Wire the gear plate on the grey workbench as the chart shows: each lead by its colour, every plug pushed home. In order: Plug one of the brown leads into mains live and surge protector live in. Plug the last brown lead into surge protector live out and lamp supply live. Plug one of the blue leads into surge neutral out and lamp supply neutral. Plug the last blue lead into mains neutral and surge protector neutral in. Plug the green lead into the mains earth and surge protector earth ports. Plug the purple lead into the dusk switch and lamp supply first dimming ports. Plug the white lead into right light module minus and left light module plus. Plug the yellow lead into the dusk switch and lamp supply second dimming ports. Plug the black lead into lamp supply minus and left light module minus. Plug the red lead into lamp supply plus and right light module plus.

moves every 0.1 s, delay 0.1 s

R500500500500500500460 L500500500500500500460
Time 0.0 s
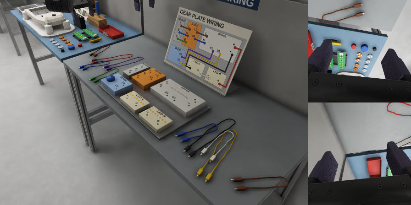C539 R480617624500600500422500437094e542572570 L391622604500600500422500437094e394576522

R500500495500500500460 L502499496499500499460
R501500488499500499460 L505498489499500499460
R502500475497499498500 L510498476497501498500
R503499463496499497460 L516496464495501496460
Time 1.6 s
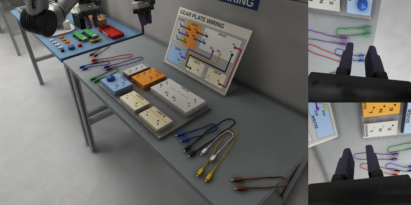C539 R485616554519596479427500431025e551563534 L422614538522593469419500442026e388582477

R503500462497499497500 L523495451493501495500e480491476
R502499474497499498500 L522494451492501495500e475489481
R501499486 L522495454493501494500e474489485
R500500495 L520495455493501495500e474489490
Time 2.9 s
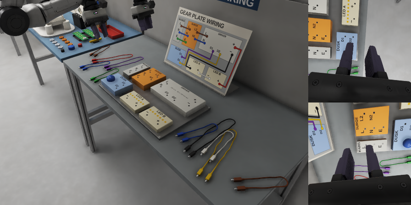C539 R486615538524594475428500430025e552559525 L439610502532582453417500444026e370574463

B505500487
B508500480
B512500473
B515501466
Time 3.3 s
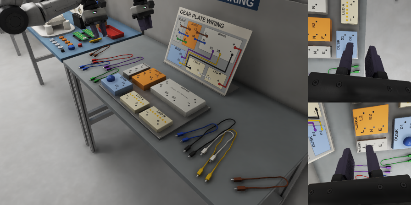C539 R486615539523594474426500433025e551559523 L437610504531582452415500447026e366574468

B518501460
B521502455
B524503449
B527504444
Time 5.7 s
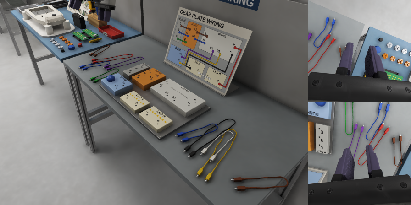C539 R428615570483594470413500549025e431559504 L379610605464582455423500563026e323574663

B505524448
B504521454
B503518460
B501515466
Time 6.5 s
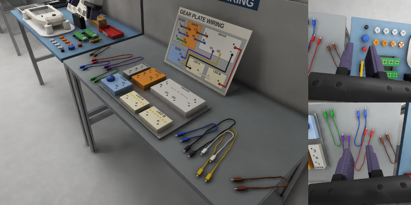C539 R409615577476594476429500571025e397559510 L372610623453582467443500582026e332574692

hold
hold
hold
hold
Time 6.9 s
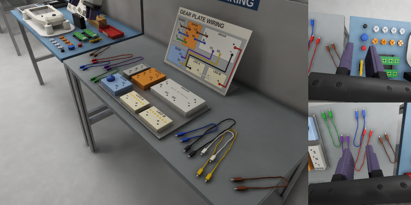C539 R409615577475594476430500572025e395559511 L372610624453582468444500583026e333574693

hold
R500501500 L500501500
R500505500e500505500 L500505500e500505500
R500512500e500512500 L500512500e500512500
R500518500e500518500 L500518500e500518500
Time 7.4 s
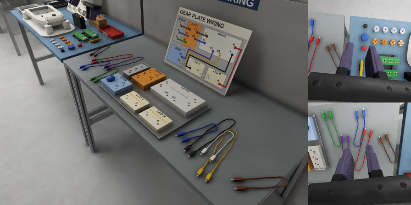C539 R409616577475594476430500572025e395560511 L372611624453582468444500583026e333575693

R500522500e500520500 L500522500e500520500
R500525500e501521501 L500525500e500520500
R500523500e500520500 L500522500e500520500
R500520500e500520500 L500519500e500520500
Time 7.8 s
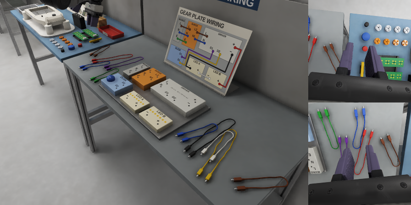C539 R409626577475594476430500572025e395569511 L372620624453582468444500583026e333583693

R500519500e500520500 L500519500e500520500
R500519500e500520500 L500520500e500520500
R500520500e500520500 L500520500e500520500
R500520500e500520500 L500520500e500520500
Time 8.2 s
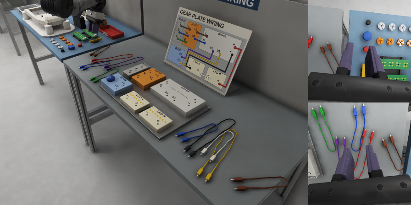C539 R409635577475594476430500572025e395577511 L372629624453582468444500583026e333592693

R500519500e500520500 L500520500e500520500
R500520500e500520500 L500520500e500520500
R500520500e500520500 L500520500e500520500
R500520500e500520500 L500520500e500520500
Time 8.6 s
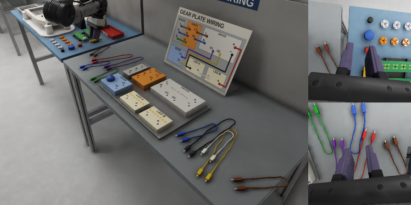C539 R409644577475594476430500572025e395586511 L372638624453582468444500583026e333601693

R500519500e500520500 L500519500e500520500
R500517500e500520500 L500517500e500520500
R500513500e499519499 L500513500e500520500
R500507500e499511499 L500507500e500512500
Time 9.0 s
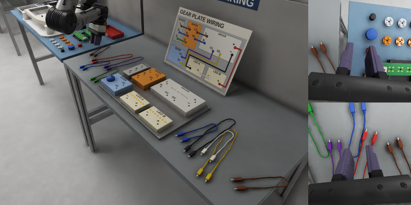C539 R409652577475594476430500572025e395595511 L372647624453582468444500583026e333610693

hold
hold
hold
hold
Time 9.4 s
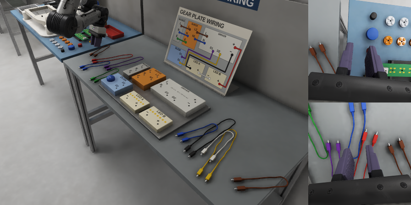C539 R409654577475594476430500572025e395598511 L372648624453582468444500583026e333613693

R501503504497498502500 L501502500500499501500
R502505508495496505500 L502503501499497502500
R503506512493495507500 L503504503499496502500
R501506516494495507500e540526517 L502504502499496502500
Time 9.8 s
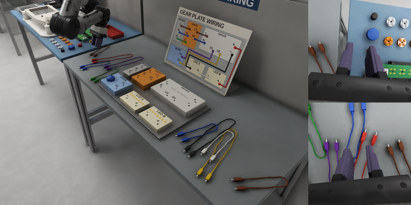C539 R409656579472591471428500569025e396601515 L373649625452581466441500581026e333613693

R501507516494494507500e587529510 L502505501499496501500
R505507510491493507500e608525516 L504505502498495501500
R506510512487492509500e598520535 L505507504497493503500
R503514518484491512500e577516552 L504510505497491505500
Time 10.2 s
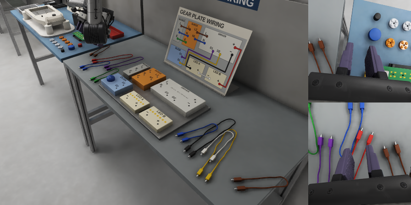C539 R410659585467584456421500561025e427613522 L374651625453579460436500577026e331613694

R503517521484491512500e553512557 L504511505496490504500
R504520520485492510500e532508553 L505510504496490503500
R502519516489494507500e517505542 L503508502497492503500
R501514511494496504500e509503527 L502505502498495502500
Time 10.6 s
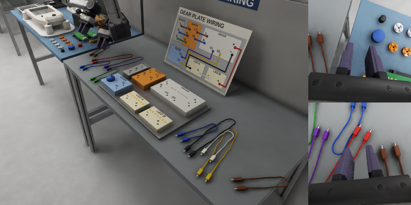C539 R411667594463565434413501550025e451618546 L376656627455573449425500566026e329612694

R501508505497498502500e504501513 L501503500499497501500
hold
R500501500 L500500500
hold
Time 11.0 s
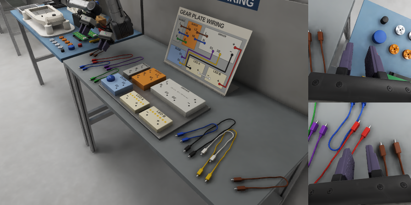C539 R412670596463561430412500547025e453619554 L376657628456572447423500564026e328611694

hold
R497501501499500501500
R492502502497499502500e499502509
R484503505494498504500e500503520
R477505508491497505500e498503530
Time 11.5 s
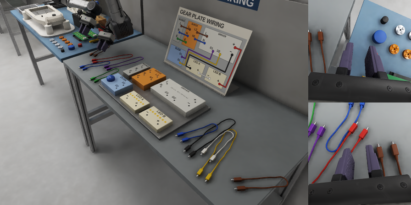C539 R409670597462558428411500546025e453620555 L377657628456572447423500564026e328611694

R477507508491497505500e497502532
R482509506493498504500e497501527
R490510502495499502500e499500519
R495510499e501499511
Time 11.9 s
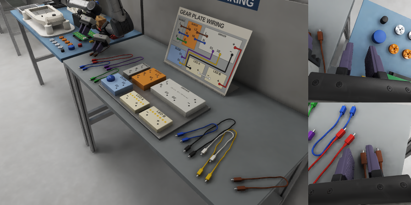C539 R401673599462547420410500543025e452621568 L376657628456572447423500564026e328611694

R499509499e503499506
R500507499e504499505
Re504499503
R500501500
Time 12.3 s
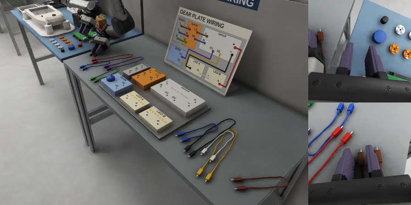C539 R400677599462545419410500543025e453620572 L377657628456572447423500564026e328611694

hold
R500500500500500500475
hold
hold
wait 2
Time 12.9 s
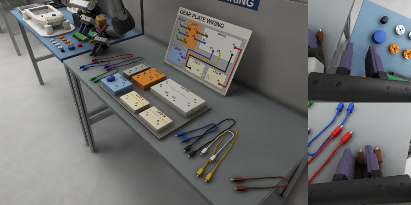C539 R400677599462545420410500543019e453620572 L377657628456572447423500564026e328611694

hold
hold
R500498500
R501494500501499500500e507497501
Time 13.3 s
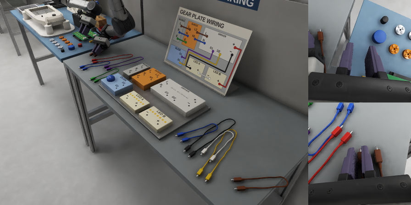C539 R400677599462545420410500543011e453620572 L377657628456572447423500564026e328611694

R506490499503497501500e516495503
R512489498505494503500e523492504
R517490496506490504500e528490508
R521493495508487505500e532486513
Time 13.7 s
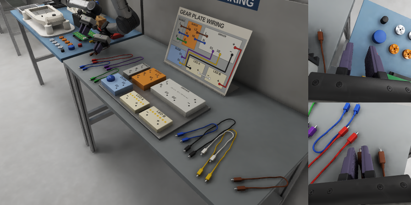C539 R402674599465548420408496538011e459618573 L377657628456572447423500564026e328611694

R523495496509486506500e533483515
R524495497508485507500e529483515
R523496498508485507500e523487509
R522497499508485508500e518489504
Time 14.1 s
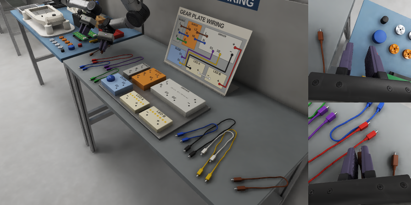C539 R413671597479557421402483513011e473611579 L377657628456572447423500564026e328611694

R523498500507485508500 L501502497499499500500
R523498502506485507500 L502506493498497501500
R522497502506485508500 L505511485497494502500
R521497503506485508500 L507516477496490503500
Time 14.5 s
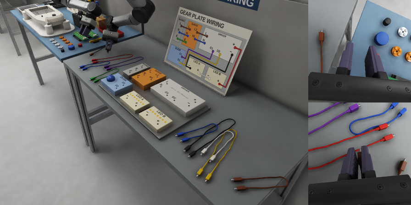C539 R423670597490563423405471489011e480606581 L377659625457571444421500561026e328612693

R521498504506485508500 L509519473495488503500
R520498505505485508500 L509520473494488503500
R516498504503488507500 L507517477495489503500
R512499503502492504500 L505512484497492502500
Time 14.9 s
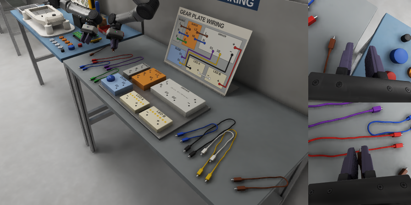C539 R432669599498569427415461465011e486602582 L381667614464563431411500547026e328615684

R506500502502495502500 L502506492
R502500501501498501500 L501502498
L500501500500499500500
hold
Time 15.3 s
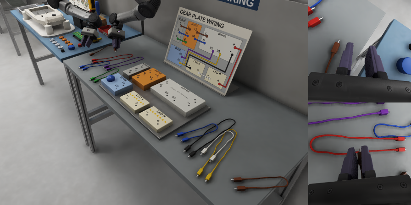C539 R434668600500570429418459459011e488600583 L382670611467562429409500542026e328617680

hold
L503500498499501500500
L507501495497502501500
L515503490493503503500
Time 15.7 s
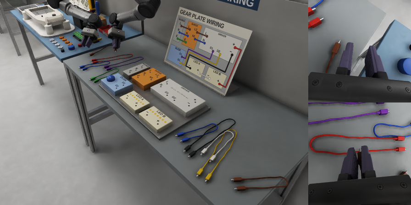C539 R434668600500570429418459459011e488600583 L383670610467561428409500542026e329617680

L522504486490505505500
L522506485491505505500
L517508487493504504500
L509510491495502503500
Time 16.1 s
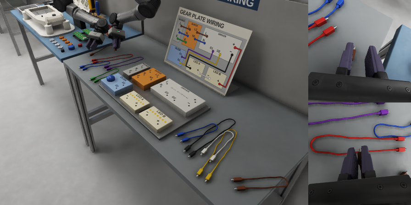C539 R435668600500570429418459460011e488600583 L391672604458548423412500548026e340621674

L503511495498501501500
L500510499
L499507500
L500504499
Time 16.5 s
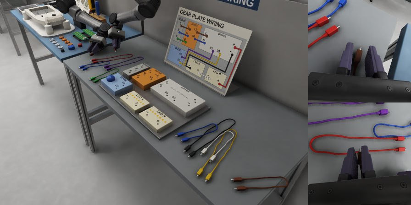C539 R434668600500570429418459460011e488600583 L393677602456545422413500549026e346622671

hold
L500500500
L500500501500500500474
hold
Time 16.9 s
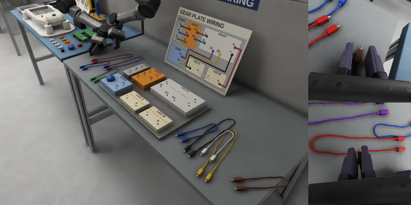C539 R434668600500570429418459460011e488600583 L393677602456545422413500549026e346622670

L500500500
hold
hold
hold
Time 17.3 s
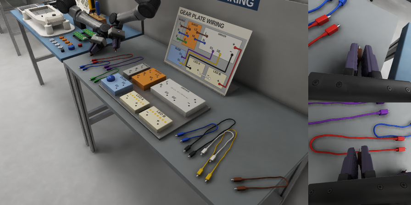C539 R434668600500570429418459460011e488600583 L393677602456545422413500549011e346622670

hold
hold
R498497497503502500500 L500495500
R496494494507504500500 L500489500502501499500
R494491489513507499500 L500484499506504497500
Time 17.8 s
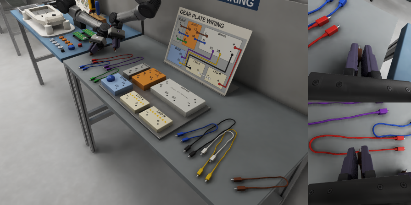C539 R434668599499571430418460460011e489600582 L393676602456545422413500549011e346622671

R492488485517509498500 L500481499509508494500
R490485481520511498500 L500482498513512490500
R488485480522513498500 L499485498517514487500
R487485480522514497500 L498487498517515485500
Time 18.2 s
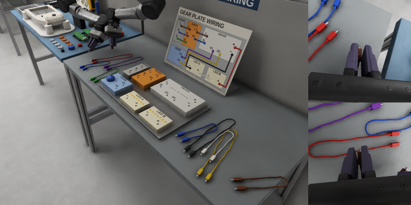C539 R430662592492589454411473463011e494597568 L393668602453563439421501561011e347621673

R487486481522514497500 L497488498516516485500
R486488483521514497500 L497488498516516484500
R484490484521515496500 L498488498515516482500
R482493486521515496500e485498457 L497489498513516481500
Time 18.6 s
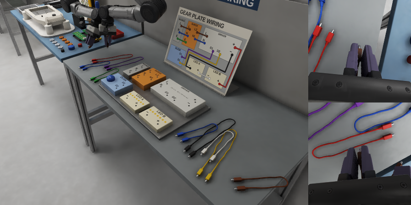C539 R424656584490599487403488478011e494594546 L392663601461586468438501578011e352622674

R481495487521515496500e482498460 L496490498512515481500
R481496488522516496500e478499461 L498490497511515480500
R481497489521516496500 L499491495510516479500e516500500
R482498489520515496500 L499492494509516479500e515499501
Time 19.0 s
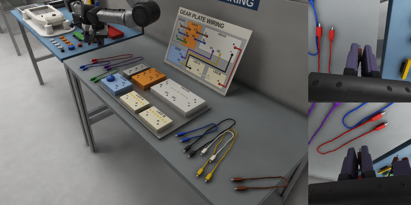C539 R416654578497598521400497500011e486593528 L391658600485598492459501591011e357622674

R483498490518513496500 L499493496507515479500e513499501
R487499493514510497500 L499494496506515478500e512499503
R492499496509506498500 L499494497505515477500
R497499498504503499500 L500494497503515478500
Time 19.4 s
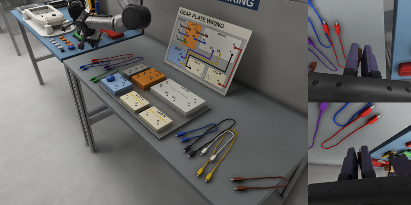C539 R409653574507590543402500517011e476594516 L390655598518598503481500598011e363621675

L500495498501514480500e502498508
L500497499500510485500e491499506
L500498500500507491500e485500504
L500499499500503496500
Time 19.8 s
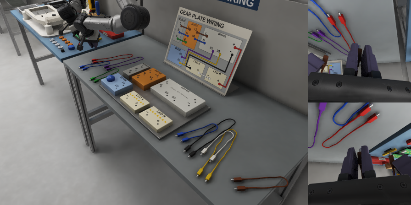C539 R409653574508589545402500519011e475594515 L390653597543590500500501600011e363621678

L500500500500501498500
L500500500
hold
hold
B500495500
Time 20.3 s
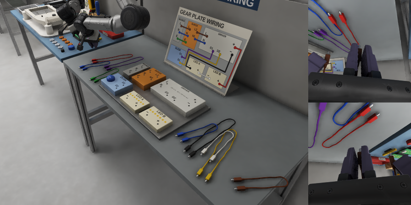C539 R409653574509589545402500519011e475594515 L390653597546589499502500600011e361621679

B500487500
B500478500
B500470499
B500462499
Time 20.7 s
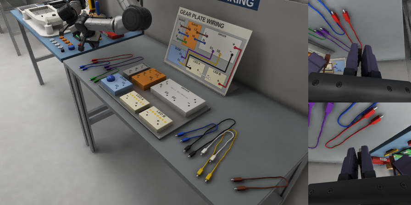C539 R412653570509589545402500519011e478594511 L393653593546589499502501600011e364621675

B500454499
B500448500
B500443499
B500439499
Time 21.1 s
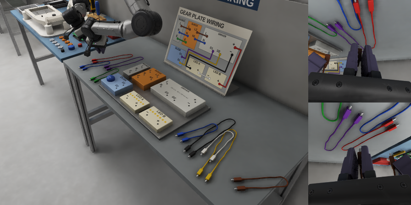C539 R422653558509589545402500519011e490594496 L403653580546589499502501600011e377621659

B500435499
B500432499
B500432499
B501432499
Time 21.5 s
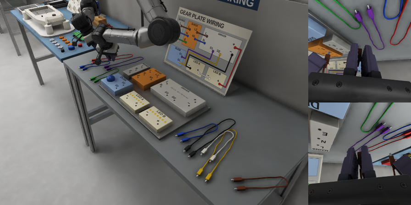C539 R440653536509589545402500519011e508594473 L421653559546589498502501600011e395621637

B501433499
B500435499
B500439499
B501444499
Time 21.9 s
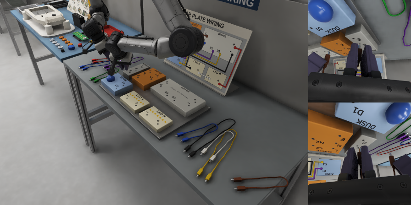C539 R459653512509589545402500520011e527594450 L440653535546589498503501600011e414621614

B501449499
B500455499
B500463499
B500471499
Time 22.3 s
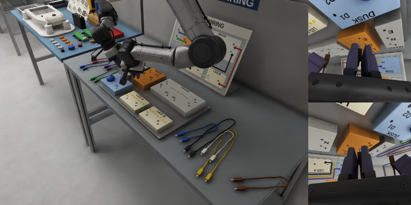C539 R476653491509589545402500520011e541594432 L457653514546589498503501600011e429621596

B500479500
B501488500
hold
hold
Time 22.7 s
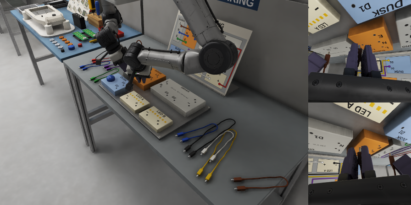C539 R482653483509589545402500520011e547594424 L463653506546589498503501600011e435621589

hold
hold
hold
hold
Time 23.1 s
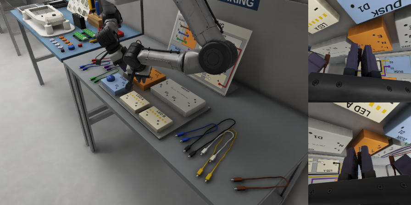C539 R482653484509589545402500520011e547594424 L463653507546589498503501600011e435621589

hold
R500501507 L501501506
R501501515 L502502513
R501503528 L503503525
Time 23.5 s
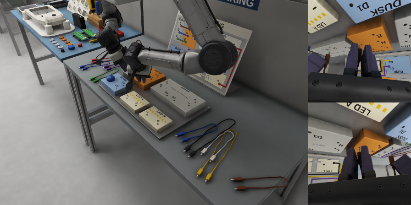C539 R482653486509589545402500520011e547594425 L463653509546589498503501600011e435620590

R501504538 L504504534501499499500
R500504546501499500500e498522534 L505506542e498485540
R501505548e499522538 L506507544500499499500e498482543
R503506548e498519537 L508507543e496480541
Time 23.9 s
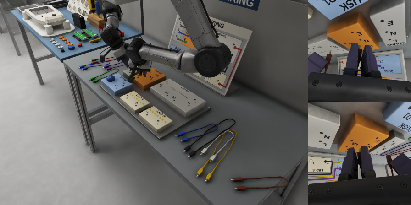C539 R482655503509589546402500519011e546602435 L465655524547588499502500600011e434616603

R504506544500499500500e499515535 L509508540500499499500e496480537
R508508538e503509529 L512510533e499483529
R513511530e505504522 L514512525e502487520
R513513519 L513513516e503492512
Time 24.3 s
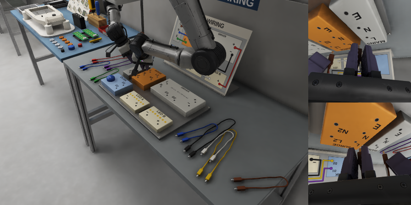C539 R484658522509589546402500519011e545609450 L470659541548588500501500600011e432608619

R510513510 L509512508e503496505
R505510504 L504509503e502499501
R502506501 L501505500e501500500
R500502500
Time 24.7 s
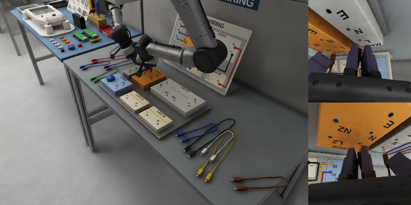C539 R488663526509589546402500519011e547609455 L473664544548588500501500600011e434605622

L500501500
hold
hold
hold
R500502500 L500501500
